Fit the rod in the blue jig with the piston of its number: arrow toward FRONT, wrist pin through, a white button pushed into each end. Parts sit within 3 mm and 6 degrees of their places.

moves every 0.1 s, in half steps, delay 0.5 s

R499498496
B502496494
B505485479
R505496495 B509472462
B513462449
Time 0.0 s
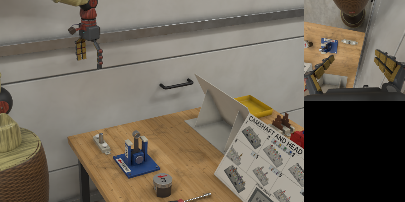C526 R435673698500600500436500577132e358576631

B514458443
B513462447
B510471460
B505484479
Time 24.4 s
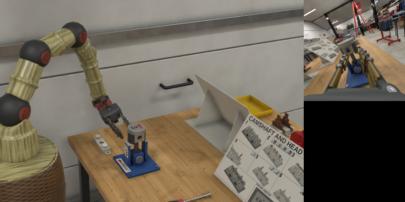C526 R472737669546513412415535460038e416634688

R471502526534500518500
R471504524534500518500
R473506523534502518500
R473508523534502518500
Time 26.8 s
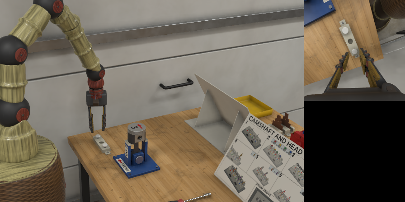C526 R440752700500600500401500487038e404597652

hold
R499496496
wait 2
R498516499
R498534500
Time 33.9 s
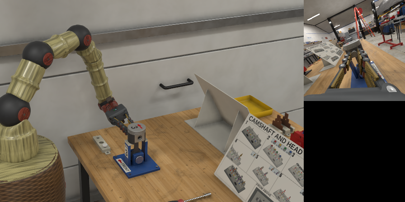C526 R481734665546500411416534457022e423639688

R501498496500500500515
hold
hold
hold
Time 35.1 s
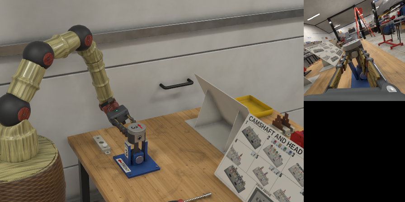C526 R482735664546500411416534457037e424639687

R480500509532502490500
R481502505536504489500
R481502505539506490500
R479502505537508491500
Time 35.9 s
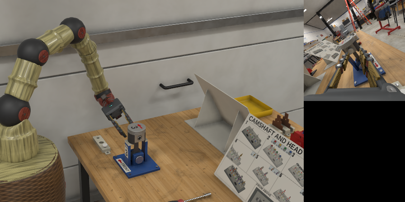C526 R475736669545523414420553472038e417629684

R484502504535512493500
R485502506535514493500
R483504504535516493500
R483506504535518493500
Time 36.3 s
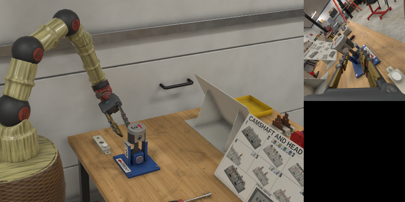C526 R470737671542544420424565496038e412619678

R483504504534518496500
R483506504534518496500
R483506504534520496500
R483508504532520498500
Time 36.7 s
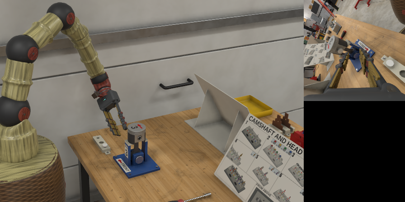C526 R466739673537561430429567521038e409611670

R485508506533522500500
R483510504533522500500
R483508504531522500500
R483510504529524501500
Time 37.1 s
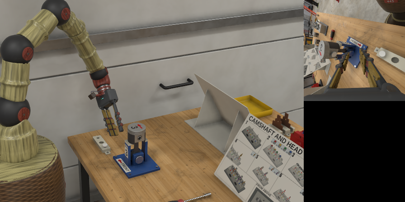C526 R463741674531576442436561547038e407605662

R483510506530524503500
R481512507530524505500
R481512507530526505500
R483514504528526505500e507490480
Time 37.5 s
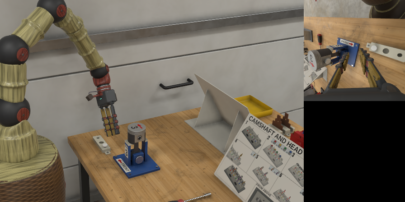C526 R460743676524586455445550567038e405600654

R483514504529526507500
R483514506529526507500
R481514505525526508500
R481514505523524511500
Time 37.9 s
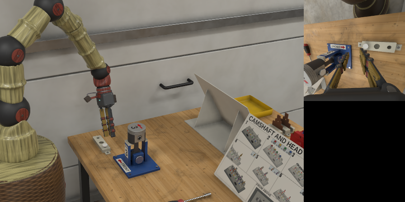C526 R456746678515595472459532585038e404598648

R484512504521520509500
R490508502514514507500
R496502501509508504500
R498500499
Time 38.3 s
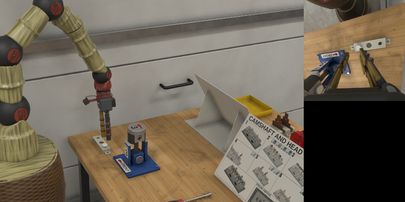C526 R452750680505599491478510597038e405596643

hold
hold
hold
R499514496
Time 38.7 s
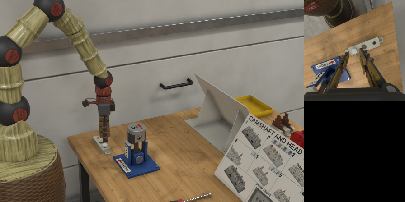C526 R451752681500600500487500599038e407596641

R500530494
R500536494500502498500
R501526498
R498512499
R497502497
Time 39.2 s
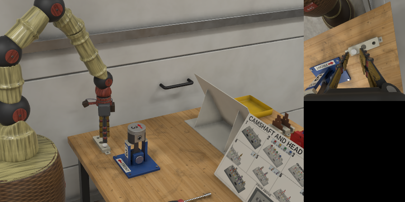C526 R451753681500600500486500599038e407597642

hold
hold
R500496498500500500475
hold
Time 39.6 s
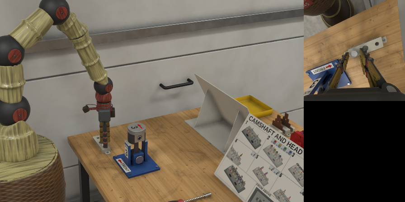C526 R451760680501600500487500599038e411600645

hold
hold
hold
hold
hold
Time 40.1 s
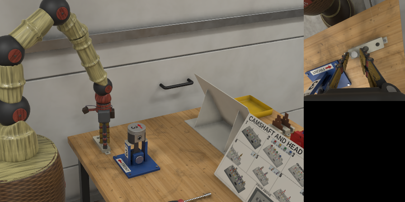C526 R451760680501600500487500599037e411600645

hold
R499494496
R501476496502500501500
R500456494505502503500
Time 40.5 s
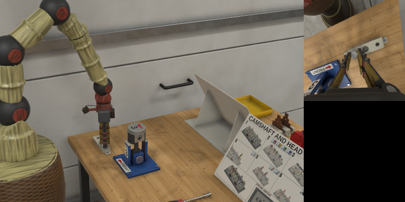C526 R450760680501600500487500599023e411600645

R502446483512512505500
R503444472517520510500
R506442467520526515500
R506442467521526519500
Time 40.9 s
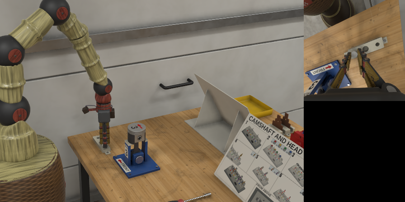C526 R450759680501600500487500599022e410599643

R509448469521526519500
R507456471521526519500
R509464469519526520500
R512466464520526522500
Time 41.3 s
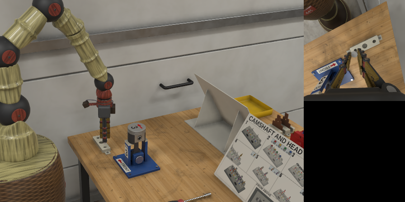C526 R451748676496599510498490599022e405593632

R516470459518526522500
R519474454518524524500
R520478450517522525500
R523480445517522525500
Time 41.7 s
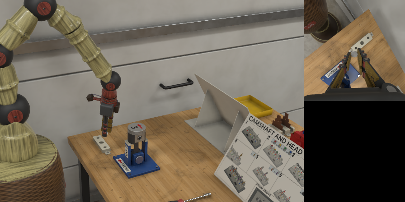C526 R453737669485594530523474594022e403590622

R527484442515522527500
R529488437516522529500
R532492432516520529500
R534494432516518529500
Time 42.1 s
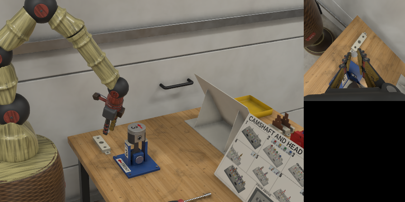C526 R458731659477585547544466583022e408591616

R531496436514518531500
R529498445512516532500
R531500453512516532500
R531502461513514534500
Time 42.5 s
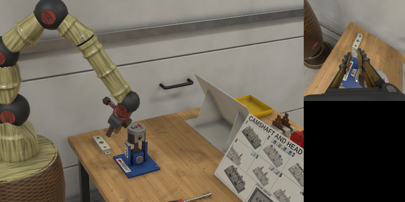C526 R464729646469573562564468570022e420596607

R531502467513514534500
R533502475511512534500
R533504483511512534500
R535506491513510536500
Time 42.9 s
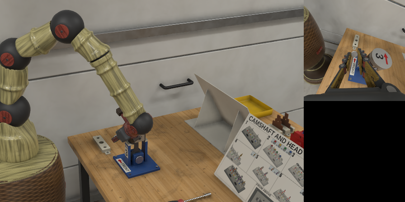C526 R471728635464559572577476559022e435605596

R536506497513510536500
R536506505511508536500
R538506513511506536500
R538508519511506536500
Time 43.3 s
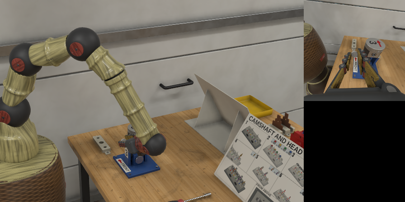C526 R480729627458540581587494548022e448618588

R537508524511506534500
R534508527510504531500
R524506523508502523500
R515504519506502517500
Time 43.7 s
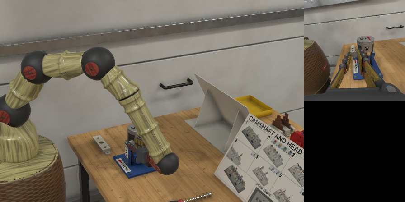C526 R489731627454520587589514544022e459633585

R505498511
R499496504
hold
hold
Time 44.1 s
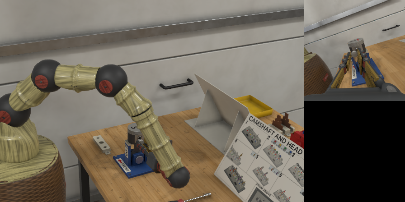C526 R496733632453503588585531544022e468646586

hold
hold
R497496503
R495496505
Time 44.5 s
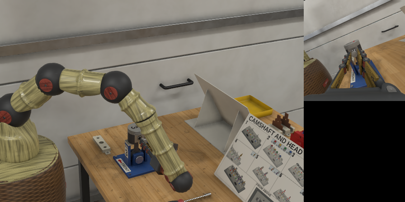C526 R497733633454500589584533543022e469648586

hold
hold
hold
R492500502
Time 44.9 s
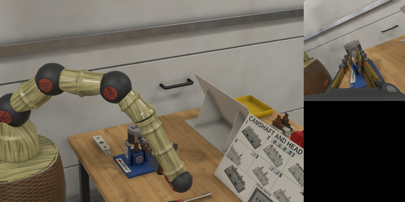C526 R498733633454500589584533543022e469648586

R487502505
R488500509
R492498508498500499500
R492498508
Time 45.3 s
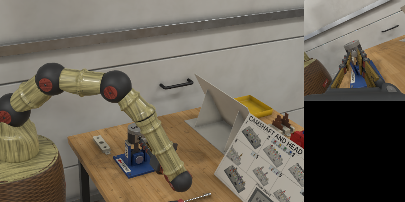C526 R497733634454500589584533543022e469648587

R492496510
R494496508
R496498507
R492498508
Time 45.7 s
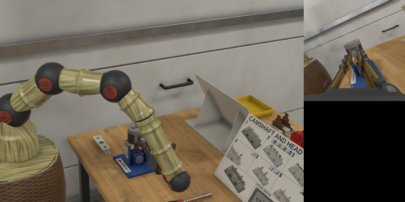C526 R496734635454501589584533543022e468647587

R490498511
R491496513
R491496515
R491496515
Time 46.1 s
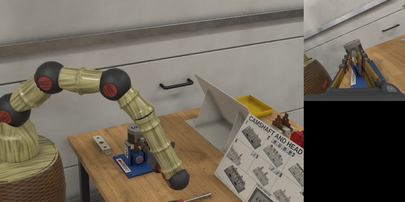C526 R495734637454501589584533543022e468647588

R490498511
R493498506
R497496503
hold
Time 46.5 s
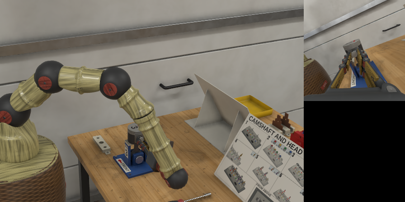C526 R494734639454501589584533543022e468646590

hold
R496496501500500500540
R496496501500500500540
R496498501500500500540
R496498501500500500540
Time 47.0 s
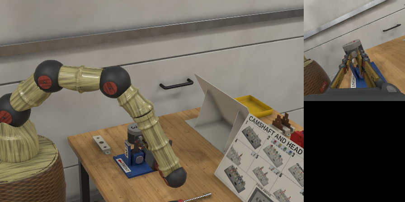C526 R493734641454501589584533543022e468645590

R498496500500500500540
R498496500500500500540
R498496500500500500540
R496496501500500500540
R496496501500500500540
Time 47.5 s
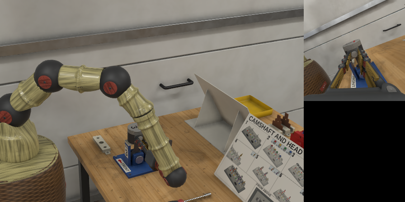C526 R493734641454501589584534543032e468645590

R496498501500500500540
R498498500500500500535
hold
hold
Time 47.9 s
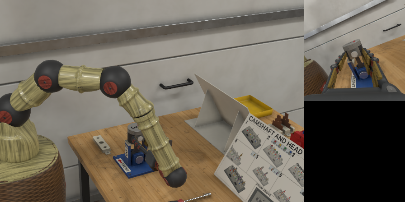C526 R493734641454501589584534543071e468645590

hold
hold
hold
R501494496500500498500
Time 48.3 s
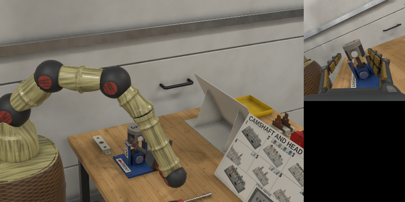C526 R493734641454501589584534543106e468646590

R508492483499500494500
R509488479499500486500
R503482487496498474500
R497478497494496467500
R496476501491496463500
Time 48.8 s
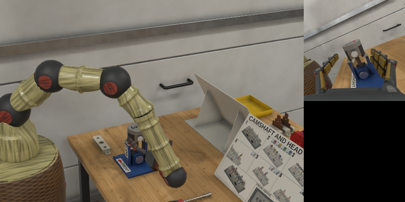C526 R493734640454501589584534543110e468646590

R496476501491496463500
R498474500493494463500
R498474500493492463500
R498474500491490465500
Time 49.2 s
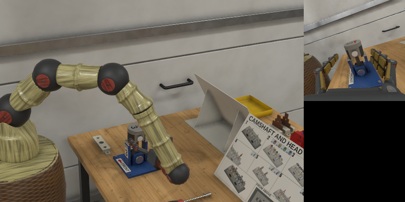C526 R495731637454511588588520543111e465639590

R498476500491490465500
R498476499491488465500
R496474501489488466500
R496474501489486466500
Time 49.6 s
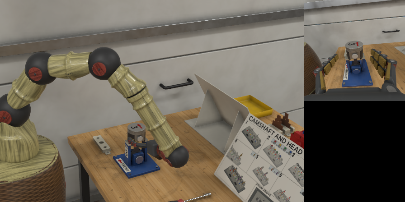C526 R495726637457531585588496547110e457626592

R497476503490484468500
R497480503490484468500
R497480503490484468500
R495480503490482468500
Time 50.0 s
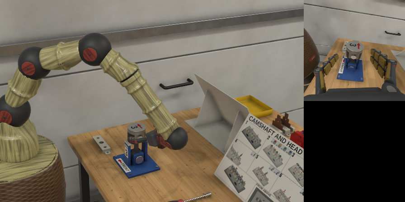C526 R495722637459546579582479554110e449616596

R495482505488480470500
R494484508488480470500
R494486508488480470500
R494486508489478472500
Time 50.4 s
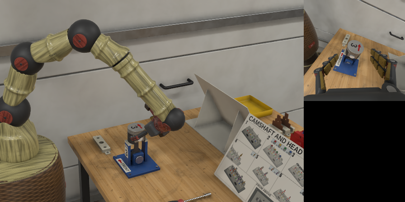C526 R495717638464563569565464566111e441606600

R492488510487476474500
R492490510485476475500
R491492513485476475500
R491492513485476475500
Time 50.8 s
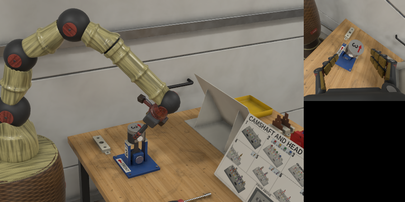C526 R494715639470574560548458577111e432599605

R491494513485476475500
R491496515486474477500
R490498517484474479500
R490498517484474479500
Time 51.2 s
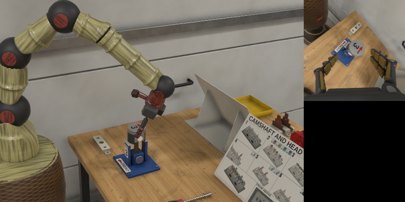C526 R493713641476586545522460589110e424594609

R490498517482472480500
R490498517483472482500
R488500517483472484500
R488502517482472484500
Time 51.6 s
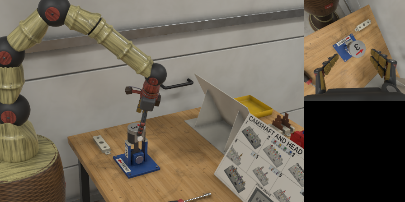C526 R491713644483593532500467594111e416591614

R490502517482472486500
R489502515483474488500
R493502512485478489500
R494498508490486492500
